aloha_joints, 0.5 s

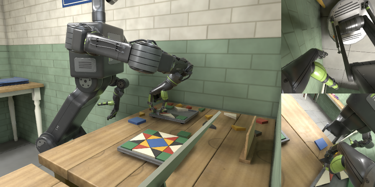R joints 78 24 -95 95 114 -93 -107, 330 -71 875, 0 0 -100, -100 3 0, 17, tips 15 30 124, 24 61 125, 6 62 125, -10 43 56, -22 41 51. L joints -60 3 -2 141 0 -108 26, -62 193 755, -86 -22 -46, -39 -32 87, 96, tips 15 12 123, 21 -106 124, 4 -106 125, -13 -107 122, -28 -104 102. Torso joints 421. Base. Camera 478 -936 1135, -25 95 -21, 97 26 0
[-1.053, 0.049, -0.040, 2.465, -0.001, -1.884, 0.455, 1.00, 0.015, 0.012, 0.123, 0.021, -0.106, 0.124, 0.004, -0.106, 0.125, -0.013, -0.107, 0.122, -0.028, -0.104, 0.102, 1.361, 0.415, -1.651, 1.663, 1.985, -1.618, -1.869, 0.18, 0.015, 0.030, 0.124, 0.024, 0.061, 0.125, 0.006, 0.062, 0.125, -0.010, 0.043, 0.056, -0.022, 0.041, 0.051, 0.421, 0.000, 0.000, 0.000]

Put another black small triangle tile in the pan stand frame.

[-1.053, 0.049, -0.040, 2.464, -0.001, -1.883, 0.455, 1.00, 0.015, 0.012, 0.123, 0.021, -0.106, 0.124, 0.004, -0.106, 0.125, -0.013, -0.107, 0.122, -0.028, -0.104, 0.102, 1.366, -0.152, -1.666, 0.997, 1.901, -1.862, -2.304, 0.02, 0.015, 0.041, 0.121, 0.023, 0.057, 0.124, 0.006, 0.056, 0.123, -0.010, 0.043, 0.056, -0.021, 0.041, 0.051, 0.421, 0.000, 0.000, 0.000]
